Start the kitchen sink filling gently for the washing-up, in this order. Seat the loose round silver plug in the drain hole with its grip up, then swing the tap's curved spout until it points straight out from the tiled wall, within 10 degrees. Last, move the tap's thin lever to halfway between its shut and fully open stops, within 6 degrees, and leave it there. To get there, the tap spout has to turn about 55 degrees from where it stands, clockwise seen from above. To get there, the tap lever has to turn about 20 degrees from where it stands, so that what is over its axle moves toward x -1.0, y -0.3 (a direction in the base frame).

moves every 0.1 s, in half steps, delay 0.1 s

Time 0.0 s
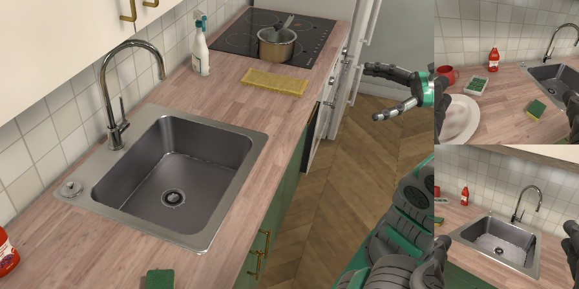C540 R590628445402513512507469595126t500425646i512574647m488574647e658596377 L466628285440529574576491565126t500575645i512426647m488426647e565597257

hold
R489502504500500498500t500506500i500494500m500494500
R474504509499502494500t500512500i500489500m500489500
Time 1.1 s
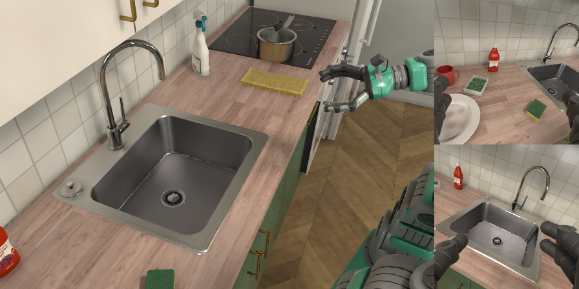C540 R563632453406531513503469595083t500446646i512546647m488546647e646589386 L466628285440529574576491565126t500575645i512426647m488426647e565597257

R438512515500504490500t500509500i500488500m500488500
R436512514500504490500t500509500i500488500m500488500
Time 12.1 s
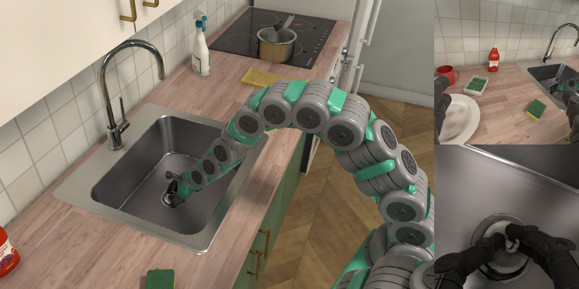C540 R456749473447578534516470594007t500490645i512507645m488520647e519638438 L466628285440529574576491565126t500575645i512426647m488426647e565597257

Rt500499500i500502500m500502500
R500496500t500498499i500503500m500502499
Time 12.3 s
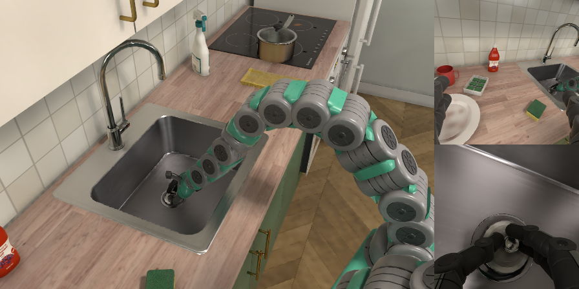C540 R456749473447578534516470594009t500488645i512507644m488521648e519638437 L466628285440529574576491565126t500575645i512426647m488426647e565597257

R500494500t500498499i500504500m500503499
R500482500t500489500i500512501m500507499
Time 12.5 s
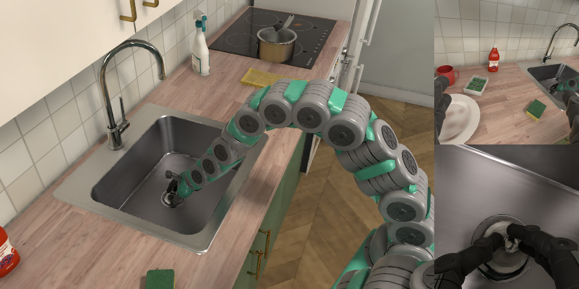C540 R456748473447578534516470594012t500487644i512509644m488523647e519638437 L466628285440529574576491565126t500575645i512426647m488426647e565597257

R500464500t500484501i500518502m500512500
R502436500500498502500t500486501i500516502m500509500
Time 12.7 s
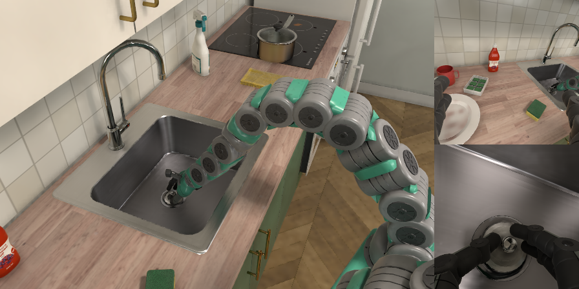C540 R456746473447578534516470594021t500482645i512514645m488526647e520637437 L466628285440529574576491565126t500575645i512426647m488426647e565597257

R506414499497496506500i500511501m500504500
R509396498495496507500t500496500m500499500
